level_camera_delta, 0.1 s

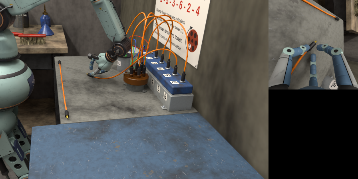R -168 515 1290, -56 70 44, 26 -36 90, 25, tips 0 -21 146, 17 10 146, -18 10 147. Base. Camera 552, 4 42 91, 100 -8 0

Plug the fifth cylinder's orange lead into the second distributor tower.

R494505503500500500501t500500500i500500500m500499499 B500500500
